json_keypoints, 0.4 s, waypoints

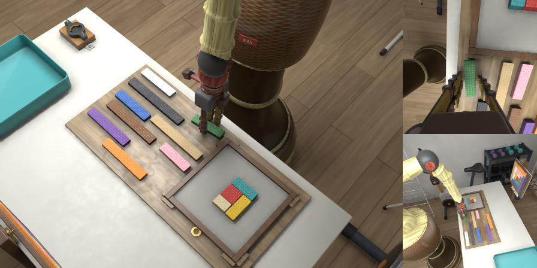R 470 -3 37, 0 0 -100, 98 -18 0, 39. Base. Camera 1104 232 1093, -48 -19 -86, -42 91 3
{"arm": {"points": [469.6, -2.8, 157.4, 441.2, 2.6, 37.3, 498.8, -8.0, 37.5]}, "base": [0.0, 0.0, 0.000]}

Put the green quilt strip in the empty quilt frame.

{"arm": {"points": [469.3, -3.0, 157.2, 449.4, 1.2, 37.0, 491.4, -6.4, 37.4]}, "base": [0.3, 0.7, 0.000]}
